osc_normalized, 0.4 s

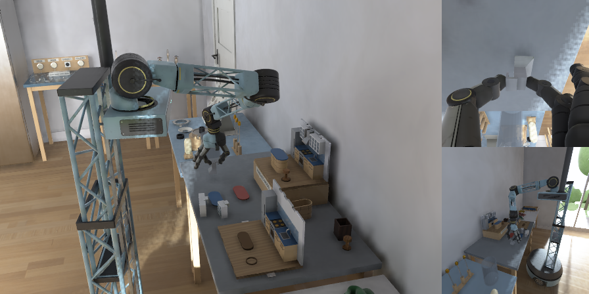R 346 533 104, 0 18 -98, -100 -6 -1, 30, tips 0 -26 175, 30 100 174, 0 27 177, -30 103 173. Base. Camera 301 -1463 1046, 3 92 -40, 100 -5 -3

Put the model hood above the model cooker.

[0.009, -0.023, 0.014, 0.000, 0.000, 0.000, 0.80, 0.000, 0.000, 0.000, 0.000, -0.008, 0.003, 0.000, 0.000, 0.000, 0.000, 0.000, 0.000, 0.000, 0.000, 0.000]
